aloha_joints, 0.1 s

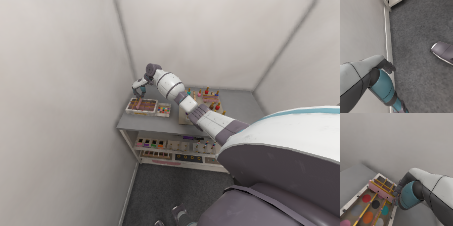R joints 51 23 -21 70 60 -76 -43, 823 -207 947, 2 5 -100, 58 81 6, 0, tips 21 48 153, 29 69 154, 5 68 154. L joints -10 11 -4 49 1 -23 -5, 78 366 272, -48 25 -84, -85 9 51, 119, tips 22 14 152, 30 -130 154, 6 -130 154. Torso joints 562. Base. Head -32 49. Camera 103 -41 1540, 56 -35 -75, -52 -85 0
[-0.179, 0.194, -0.064, 0.862, 0.011, -0.407, -0.094, 1.00, 0.022, 0.014, 0.152, 0.030, -0.130, 0.154, 0.006, -0.130, 0.154, 0.898, 0.398, -0.367, 1.215, 1.045, -1.335, -0.756, 0.00, 0.021, 0.048, 0.153, 0.029, 0.069, 0.154, 0.005, 0.068, 0.154, 0.562, 0.000, 0.000, 0.000, -0.550, 0.848]

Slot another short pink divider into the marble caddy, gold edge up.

[-0.180, 0.194, -0.064, 0.863, 0.011, -0.406, -0.094, 1.00, 0.022, 0.014, 0.152, 0.030, -0.130, 0.154, 0.006, -0.130, 0.154, 0.895, 0.396, -0.367, 1.209, 1.046, -1.331, -0.760, 0.00, 0.020, 0.055, 0.151, 0.029, 0.065, 0.153, 0.006, 0.064, 0.153, 0.562, 0.000, 0.000, 0.000, -0.549, 0.848]
